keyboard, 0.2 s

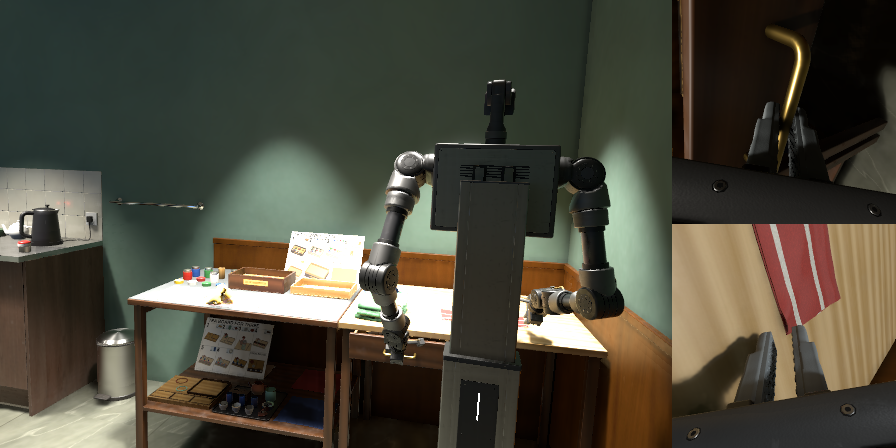R 790 571 1819, 6 63 77, 16 -77 62, 15. L 272 713 1741, 18 64 75, -15 77 -62, 10. Base. Camera 1423, 0 12 99, 100 -3 0

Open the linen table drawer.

L> a1 s5 x4
